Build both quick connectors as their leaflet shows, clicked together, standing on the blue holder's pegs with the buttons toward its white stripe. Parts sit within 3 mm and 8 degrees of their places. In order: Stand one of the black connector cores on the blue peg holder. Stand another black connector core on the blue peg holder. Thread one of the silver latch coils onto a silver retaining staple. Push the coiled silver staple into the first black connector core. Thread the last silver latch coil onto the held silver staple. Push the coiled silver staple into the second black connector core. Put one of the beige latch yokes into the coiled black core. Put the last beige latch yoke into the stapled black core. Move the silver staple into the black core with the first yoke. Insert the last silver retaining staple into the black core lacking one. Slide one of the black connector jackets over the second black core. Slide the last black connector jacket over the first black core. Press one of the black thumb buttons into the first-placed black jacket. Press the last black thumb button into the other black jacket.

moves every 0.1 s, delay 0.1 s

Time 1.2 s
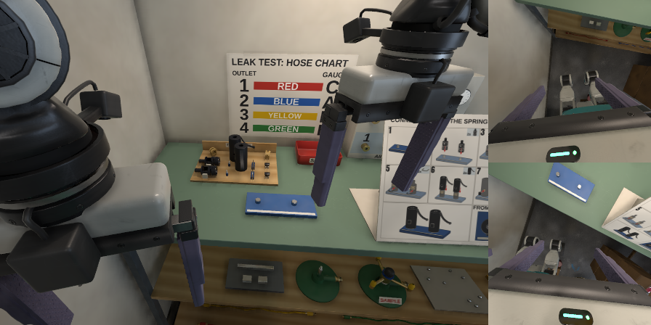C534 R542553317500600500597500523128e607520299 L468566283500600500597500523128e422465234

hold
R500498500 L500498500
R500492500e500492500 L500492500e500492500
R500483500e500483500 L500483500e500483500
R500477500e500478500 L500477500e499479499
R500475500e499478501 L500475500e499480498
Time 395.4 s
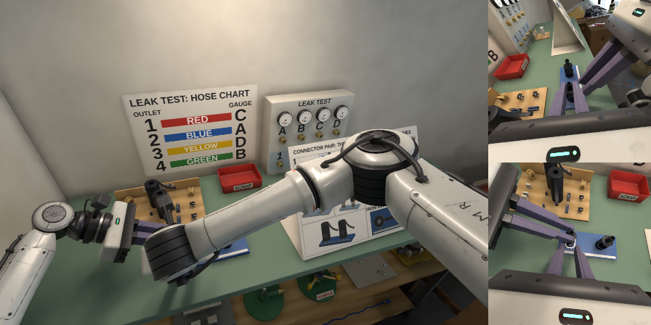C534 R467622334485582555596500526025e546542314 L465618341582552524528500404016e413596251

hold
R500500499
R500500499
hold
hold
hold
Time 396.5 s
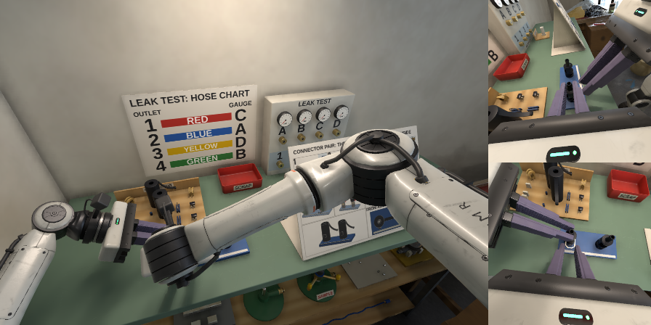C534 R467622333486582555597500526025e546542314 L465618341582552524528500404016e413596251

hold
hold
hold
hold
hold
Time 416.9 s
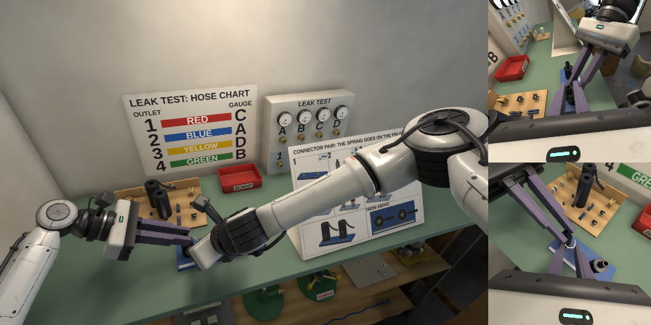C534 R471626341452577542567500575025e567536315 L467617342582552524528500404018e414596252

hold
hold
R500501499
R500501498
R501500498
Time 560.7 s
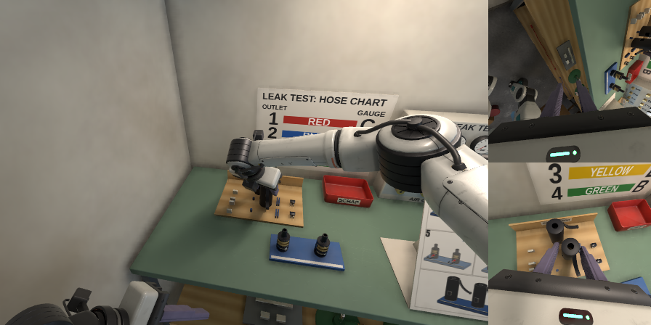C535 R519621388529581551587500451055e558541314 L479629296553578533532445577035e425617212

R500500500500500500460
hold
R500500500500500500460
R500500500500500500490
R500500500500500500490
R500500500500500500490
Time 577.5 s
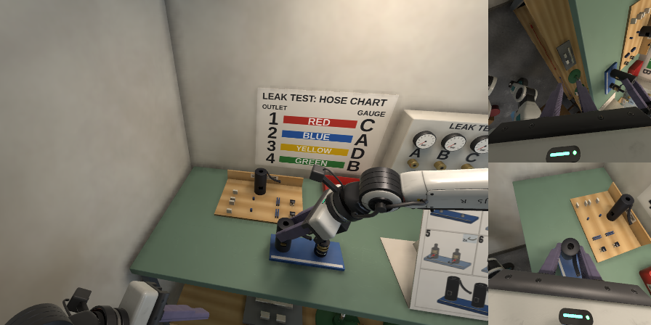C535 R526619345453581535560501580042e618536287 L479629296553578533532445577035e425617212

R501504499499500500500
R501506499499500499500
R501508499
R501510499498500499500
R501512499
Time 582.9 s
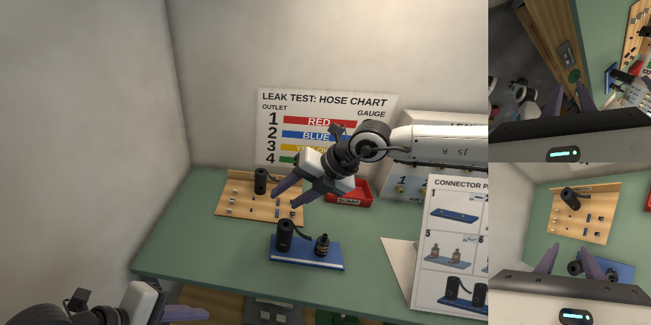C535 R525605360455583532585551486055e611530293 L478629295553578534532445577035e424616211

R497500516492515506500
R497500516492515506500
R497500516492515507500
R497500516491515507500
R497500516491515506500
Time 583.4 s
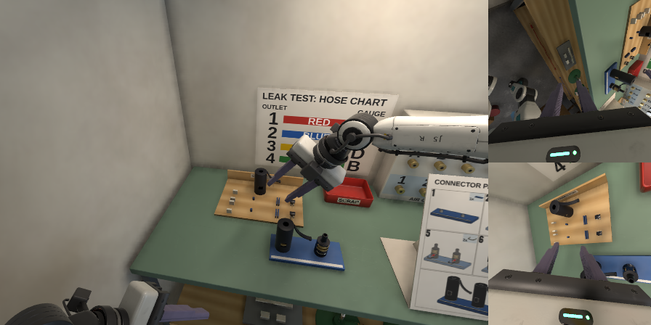C535 R524606370454583531569555454055e606531298 L479629296553578533532445577035e425617212

R497500515492515506500
R497500515492515507500
R497500515491515507500
R497500516491515507500
R496500519492515507500
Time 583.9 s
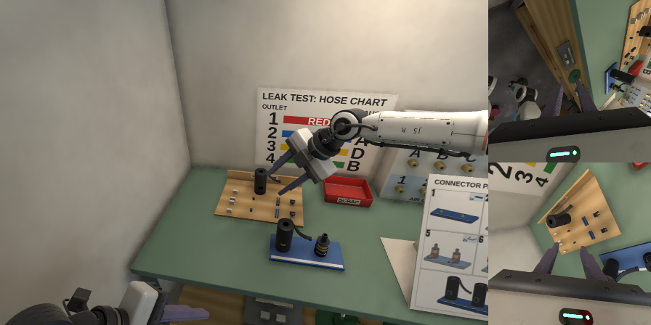C535 R523606377453583530548553430055e602532301 L479629296553578533532445577035e425617212

R496500522492515506500
R495500523491515506500
R495500522491515507500
R496500521491515507500
R496500519491515507500
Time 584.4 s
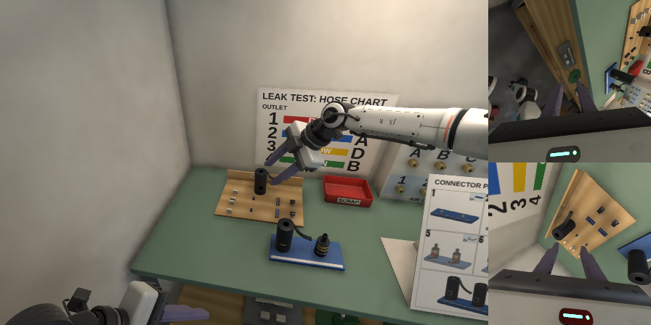C535 R519605388451582529518543412055e591535306 L478629295553578534532445577035e424616211

R496500517492515506500
R497500514492515506500
R497499512491515507500
R497500510491515507500
R498501508491515507500
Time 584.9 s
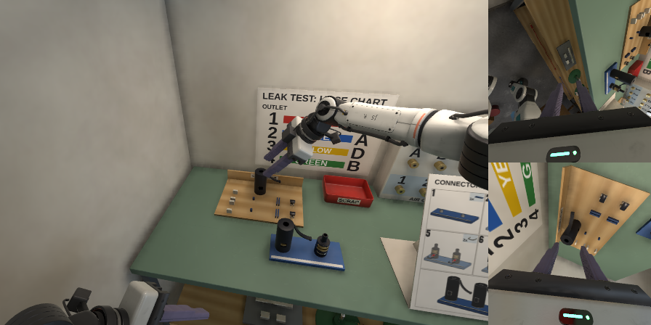C535 R517605397448580529487526404055e582538310 L478629295553578534532445577035e424616211

R499500507491515507500
R499499505491514507500
R498500503491514506500
R498504502493512505500
R498507502495508504500
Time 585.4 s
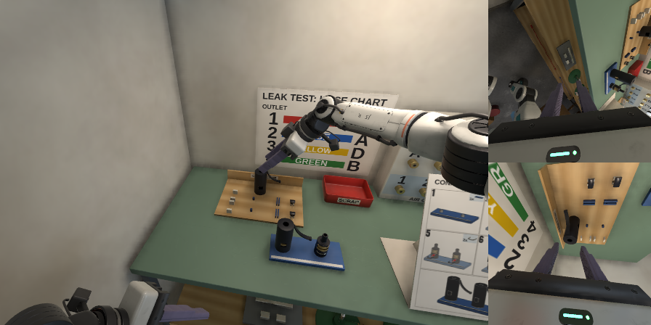C535 R517605401446579530458506409055e579540311 L479629296553578533532445577035e425617212

R497514503497504502500
R494517503
R495512502
hold
hold
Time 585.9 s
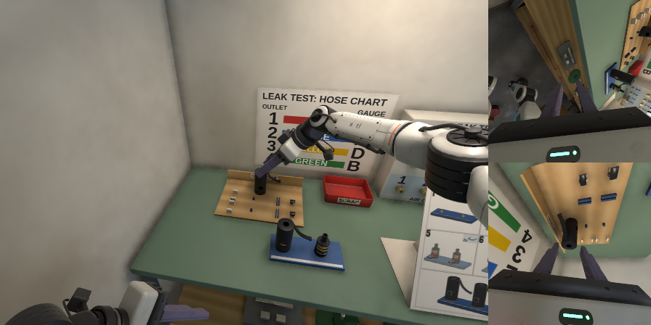C535 R514611402446578530451500413055e575544312 L478629295553578534532445577035e424616211

hold
hold
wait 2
R499505502
R497510503
R497514502
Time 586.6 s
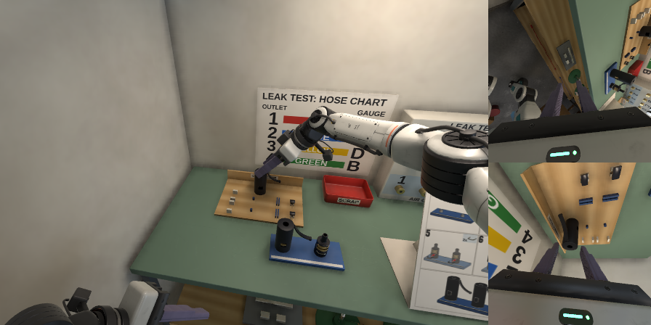C535 R515614403446579530451500413055e574546312 L479629296553578533532445577035e425617212

R499513501
R501513500
R500510500
R500507500
R500504500
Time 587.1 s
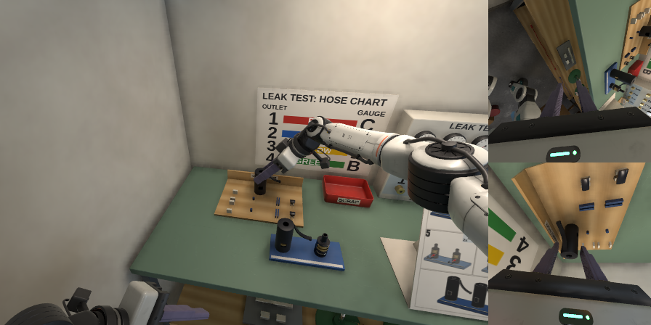C535 R515620403446578530451500413055e571550312 L479629296553578533532445577035e425617212

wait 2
R500500500500500500460
R500500500500500500460
R500500500500500500460
hold
R500500500500500500460
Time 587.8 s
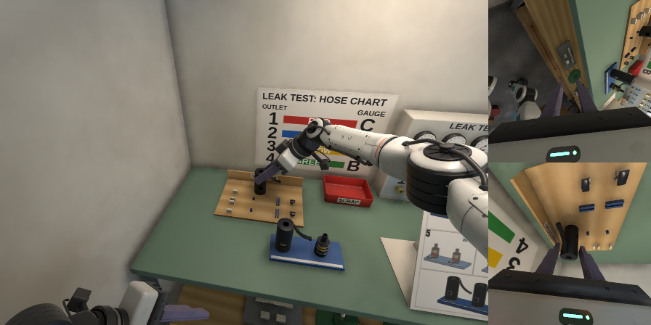C535 R515620403446578530451500413042e571550312 L479629296553578533532445577035e425617212

R500500500500500501490
R500500500500500501490
R500500500500500500490
hold
hold
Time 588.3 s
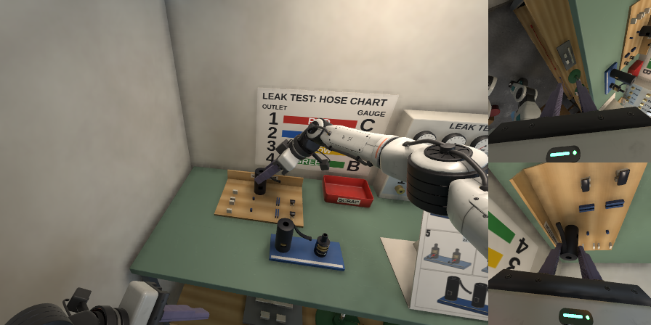C535 R515620403445578530451500413042e571550312 L479629296553578533532445577035e425617212

hold
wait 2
R500492500
R500484500
R500480500e504485501
R502481498e507483500
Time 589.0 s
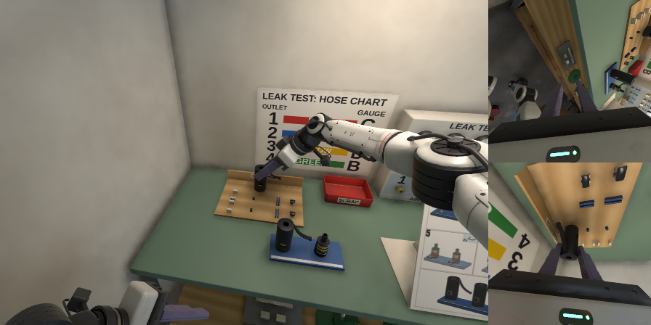C535 R515616403446578530451500413042e573548312 L479629296553578533532445577035e425617212

R510484492498501500500e518485498
R520488483496501501500e531486494
R530489475496501501500
R535488467496501501500
R536488462496501501500
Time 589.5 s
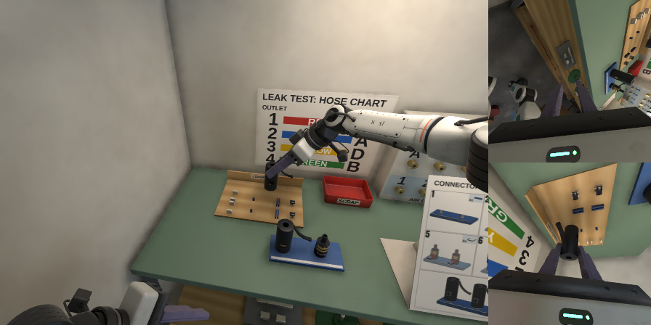C534 R524609393446579528449496414042e586540307 L479630294554578533532445577035e424617210

R535488461497501500500
R533488459497501500500
R530488458
R528488456498501500500
R525487455498502500500e535496460
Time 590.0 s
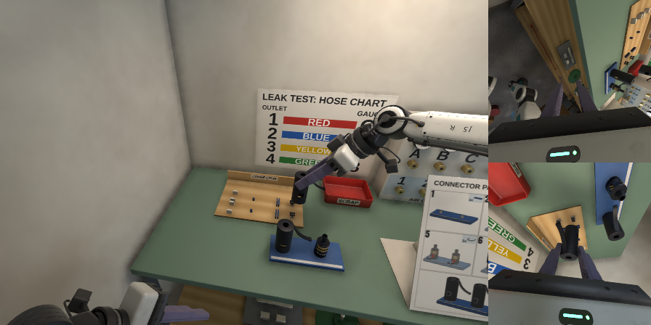C534 R546602370446580527446492416042e620533288 L482630296553578533532445577035e427617212

R521487453499502500500e532501458
R517487452500502500500
R511488453502504499500
R505491456504505498500
R502499471504504498500
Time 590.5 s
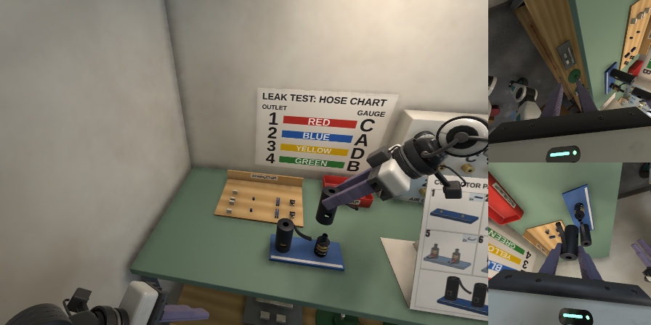C535 R552594344449579534440496420042e633538263 L479629296553578533532445577035e425617212

R500508487504503498500
R499516496
R500519499
R501520501
R501518502
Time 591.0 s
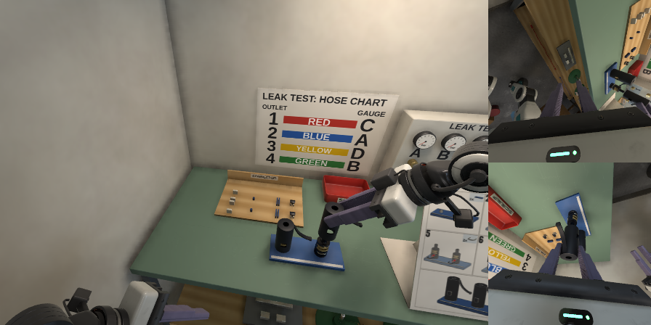C535 R550602340451579538438499421042e633541259 L478629295553578534532445577035e424616211

R500511501
hold
hold
hold
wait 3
R500502501
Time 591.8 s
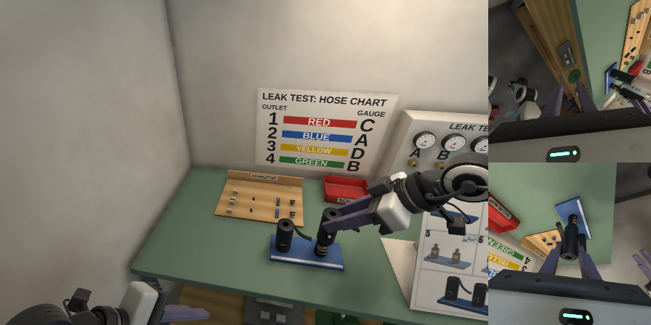C535 R552605341452579538438500422042e634541260 L479629296553578533532445577035e425617212

R499504501501500500500
R499505501
R499504500
R500504500
R500504500500499501500
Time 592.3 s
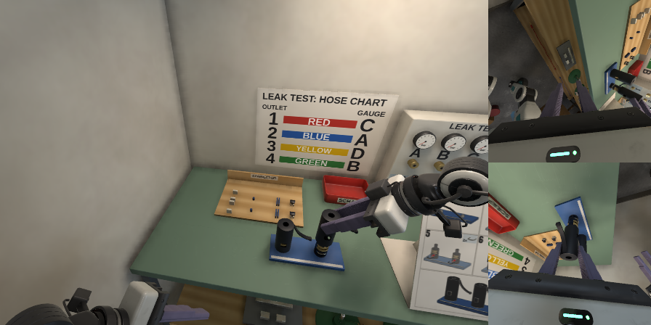C535 R551607341452578539438500422042e634541261 L479629296553578533532445577035e425617212

hold
R500502500500500500500
hold
hold
hold
R500501499
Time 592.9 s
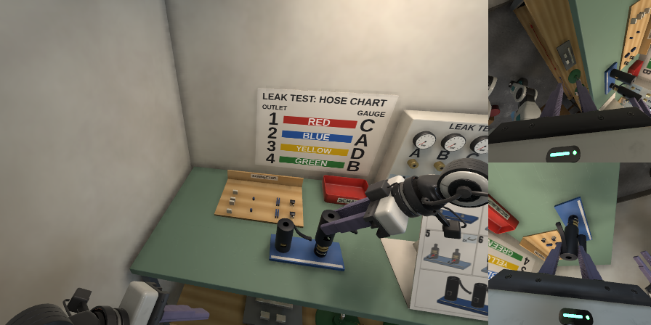C535 R551607342451578538438500421042e634541261 L479629296553578533532445577035e425617212

hold
hold
R500502500
R500503500
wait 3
R500502500
R500501500
R500499500
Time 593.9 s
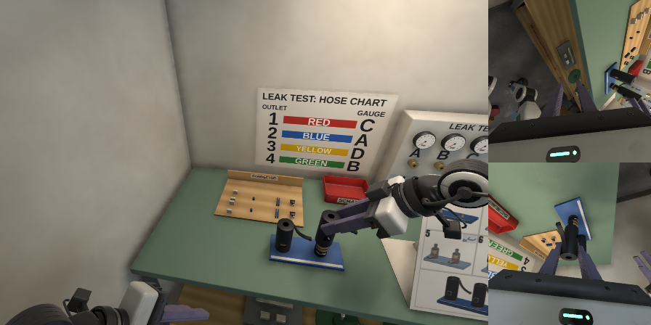C535 R551607341451578538438500421042e634541260 L479629296553578533532445577035e425617212

R500498500
hold
hold
R500500500
R500502500
R500503500
